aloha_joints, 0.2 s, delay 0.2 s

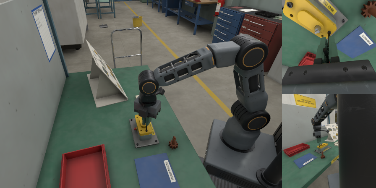R joints -30 17 97 0 66 121, 447 225 122, 0 0 -100, -100 1 0, 5. Torso joints 381. Base. Camera 241 696 633, 36 -72 -59, -90 -44 -1
[-0.526, 0.295, 1.694, 0.002, 1.151, 2.109, 0.05, 0.381, 0.000, 0.000, 0.000]

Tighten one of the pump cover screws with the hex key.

[-0.529, 0.292, 1.705, -0.004, 1.137, 2.451, 0.00, 0.381, 0.000, 0.000, 0.000]
